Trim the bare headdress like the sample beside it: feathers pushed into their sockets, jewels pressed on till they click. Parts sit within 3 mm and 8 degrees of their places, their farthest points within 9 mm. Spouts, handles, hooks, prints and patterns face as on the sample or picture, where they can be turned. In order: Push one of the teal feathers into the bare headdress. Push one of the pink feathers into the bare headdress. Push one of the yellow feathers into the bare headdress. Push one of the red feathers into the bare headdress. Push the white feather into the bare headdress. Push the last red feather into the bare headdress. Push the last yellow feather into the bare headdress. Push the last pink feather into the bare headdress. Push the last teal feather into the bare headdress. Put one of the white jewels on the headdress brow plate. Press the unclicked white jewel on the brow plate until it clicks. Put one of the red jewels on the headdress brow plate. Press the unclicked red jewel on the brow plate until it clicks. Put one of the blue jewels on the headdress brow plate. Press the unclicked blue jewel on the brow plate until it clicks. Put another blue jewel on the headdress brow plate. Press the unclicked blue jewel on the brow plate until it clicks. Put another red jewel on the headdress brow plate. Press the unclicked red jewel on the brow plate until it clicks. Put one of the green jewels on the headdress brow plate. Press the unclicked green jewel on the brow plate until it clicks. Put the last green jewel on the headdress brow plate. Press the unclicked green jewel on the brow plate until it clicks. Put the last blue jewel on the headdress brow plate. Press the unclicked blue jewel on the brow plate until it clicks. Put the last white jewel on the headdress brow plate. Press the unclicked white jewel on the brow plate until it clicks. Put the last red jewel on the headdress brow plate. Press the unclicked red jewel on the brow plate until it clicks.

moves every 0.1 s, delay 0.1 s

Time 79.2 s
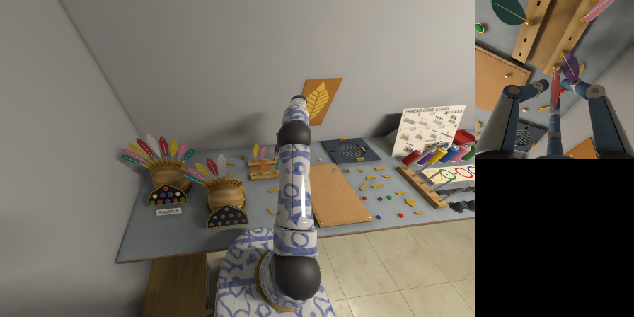C548 R568652414500600500489500599023t500482647i517510647m483510647e541573338

Rt500506500i495497500m505497500
Rt500506500i495497500m505497500
Rt500506500i495497500m505497500
Rt500506499i495497499m505497499
Rt500501499i495496499m501499499
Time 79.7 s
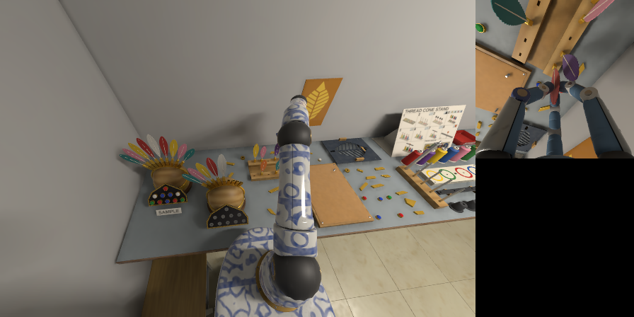C548 R568651414500600500489500599006t500490648i510506647m490506647e541573338

Ri495496499
Rt500511494i489493493m511493493
Rt500529481i472483474m531481474
Rt500540466i461476451m542475451
Rt500542461i459474443m542474443
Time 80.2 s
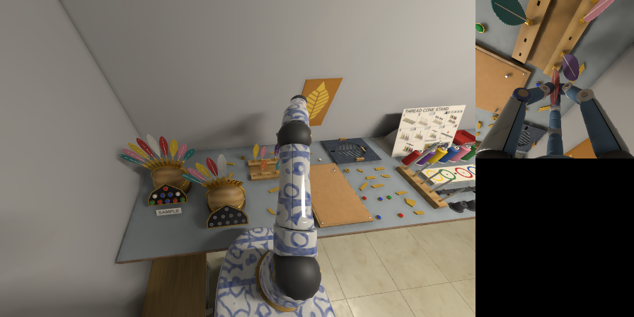C548 R568652414500600500489500599000t500492647i505505646m494505645e541573338

Ri459475443m541474444
Rt500540463
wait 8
R500499500
R500497500
R500494499
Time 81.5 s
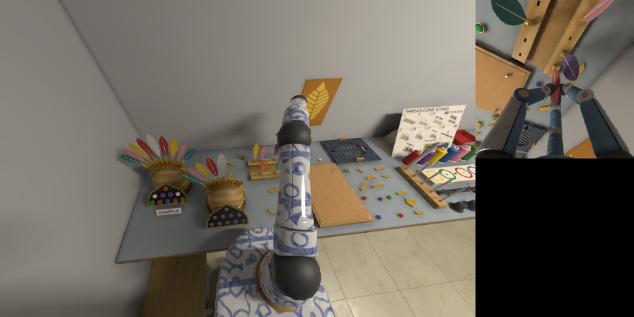C548 R568651414500600500489500599000t500494646i504505645m495505645e541573338

R500487499
R500480498
R501473493
R501468485e494479487
R500467473
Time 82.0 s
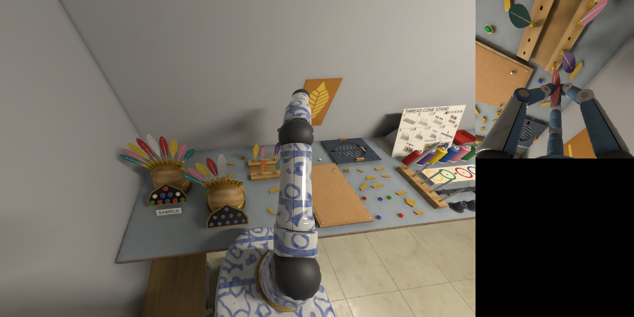C548 R568643413500600501489500599000t500494646i504505645m495505645e541569336

R500469462
R501471457
R498473456499500501500
R491474458
R483475460499500502500
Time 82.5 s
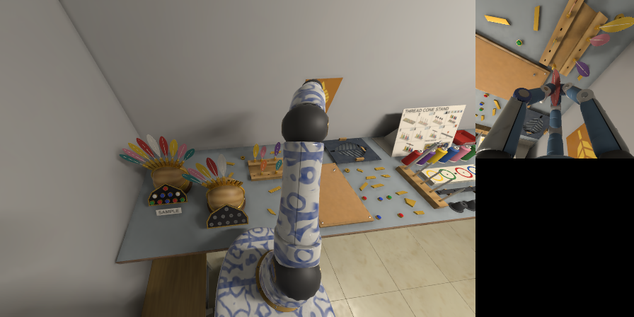C548 R568626393500600501489499599000t500494646i504505645m495505645e536548319

R474477463499500502500
R467478466498500502500
R464478466498500503500
R464479467499500503500
R464479467499500503500
